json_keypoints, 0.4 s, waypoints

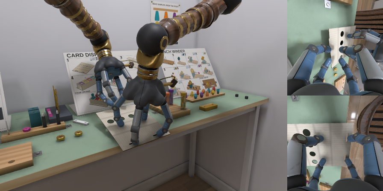R 453 74 29, 26 0 -96, -69 70 -19, 109, tips 0 -63 179, 65 1 179, 3 65 179, -64 0 179. L 617 75 86, -55 0 -84, -59 -71 39, 43, tips 0 32 178, 31 0 179, 0 -31 179, -31 0 179. Base. Camera -33 361 283, 82 -51 -25, -53 -85 -2
{"right": {"points": [420.9, 74.2, 144.3, 497.1, 29.2, 40.8, 408.2, 119.4, 16.4], "thumb": [0.0, -63.1, 178.7], "index": [65.1, 1.2, 179.0], "middle": [2.5, 65.4, 179.1], "ring": [-64.0, 0.0, 178.9]}, "left": {"points": [683.4, 75.0, 186.6, 598.7, 52.4, 98.7, 636.1, 97.2, 74.0], "thumb": [0.0, 31.5, 178.5], "index": [31.4, 0.0, 179.1], "middle": [0.0, -31.4, 178.9], "ring": [-31.5, 0.0, 179.1]}, "base": [0.0, 0.0, 0.000]}

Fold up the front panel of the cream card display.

{"right": {"points": [421.7, 72.8, 138.7, 498.6, 28.2, 36.0, 411.6, 117.3, 10.8], "thumb": [0.0, -63.4, 178.0], "index": [69.0, -0.1, 180.0], "middle": [-2.7, 63.0, 178.9], "ring": [-63.7, 1.1, 179.1]}, "left": {"points": [690.0, 73.7, 146.9, 599.8, 50.8, 64.7, 635.8, 95.9, 37.4], "thumb": [0.0, 31.7, 178.6], "index": [31.8, 0.0, 179.2], "middle": [0.0, -31.8, 179.0], "ring": [-31.8, 0.0, 179.2]}}
